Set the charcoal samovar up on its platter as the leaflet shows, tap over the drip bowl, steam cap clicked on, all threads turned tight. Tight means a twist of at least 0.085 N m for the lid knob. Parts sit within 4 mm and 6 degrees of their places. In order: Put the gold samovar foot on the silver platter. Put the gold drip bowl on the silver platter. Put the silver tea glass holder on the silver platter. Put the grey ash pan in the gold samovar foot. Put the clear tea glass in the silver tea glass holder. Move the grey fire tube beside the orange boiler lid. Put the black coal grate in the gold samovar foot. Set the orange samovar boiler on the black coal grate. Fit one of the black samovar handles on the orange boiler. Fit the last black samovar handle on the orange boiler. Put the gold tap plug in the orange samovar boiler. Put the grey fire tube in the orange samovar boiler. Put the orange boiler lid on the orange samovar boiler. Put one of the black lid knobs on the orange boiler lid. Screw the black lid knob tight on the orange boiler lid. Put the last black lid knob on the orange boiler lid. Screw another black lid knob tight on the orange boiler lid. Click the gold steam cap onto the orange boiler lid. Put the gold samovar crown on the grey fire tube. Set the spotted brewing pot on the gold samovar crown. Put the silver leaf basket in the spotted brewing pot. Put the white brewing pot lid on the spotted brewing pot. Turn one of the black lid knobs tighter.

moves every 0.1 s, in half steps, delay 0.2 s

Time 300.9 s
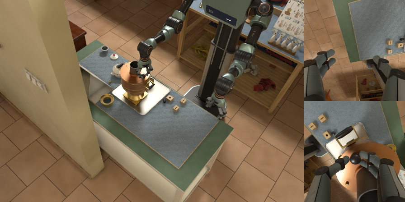C553 R499839562500600500415500447023t500480645i512520646m488520646e548786626 L599822476500600499444501583093t500555645i512445646m488446647e643781542

R500498504500392500500
R500498504500396500500t500501500i500498500m500498500
R500496504500408500500t500503499
R500498504500426500500t500507498i500495499m500494499
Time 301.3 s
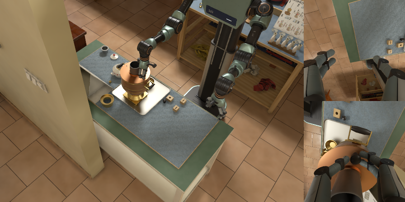C553 R499839562500600500480500402023t500480645i512520646m488520646e548786626 L599822476500600499444501583093t500555645i512445646m488446647e643781542

R500498504500456500500t500511496i500492497m500491497
R502498504500490500500t500507498i500494498m500494498
R502498504500542500500i500494498m500494498
R504496504500586500500
